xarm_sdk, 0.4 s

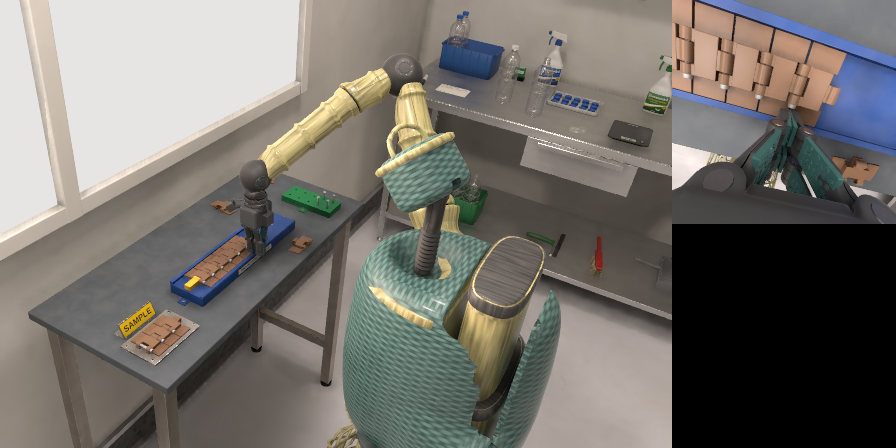R 567 -90 52, -3 0 -100, 1 -100 0, 0. Base. Camera -268 1087 1100, 38 -75 -55, -86 -50 9
arm.set_servo_cartesian([566.7, -90.2, 51.7, -179.7, 1.8, 0.8])
arm.set_gripper_position(0)
base.move(0.0, 0.0, 0.0)

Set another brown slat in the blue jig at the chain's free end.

arm.set_servo_cartesian([586.4, -107.4, 79.4, -179.7, 1.6, 9.4])
arm.set_gripper_position(1)
base.move(-0.2, 0.0, 0.0)
